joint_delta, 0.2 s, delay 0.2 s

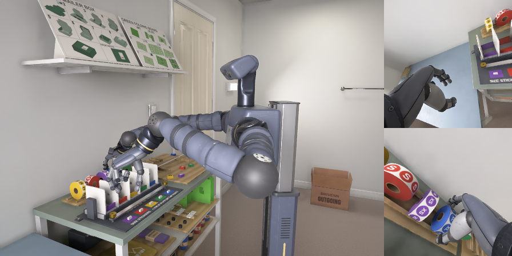R joints 84 28 -93 80 43 -87 81, 670 -201 63, -1 -19 -98, 88 -46 8, 87, tips 15 -4 124, 24 98 125, 6 98 125, -10 40 66, -21 39 59. L joints 70 78 -54 125 70 -79 45, 478 330 193, 0 0 -100, -100 0 0, 38, tips 15 -20 124, 24 -73 125, 6 -73 125, -10 -40 66, -22 -39 59. Torso joints 680. Base. Camera 300 1069 492, -2 -99 -16, -100 2 0

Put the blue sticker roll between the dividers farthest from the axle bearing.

R500500500501500500500489t500506500i500495500m500495500r500500500l500500500 L500500500500500500500501t500501500i500500500m500500500r500500500l501500499 B500500500
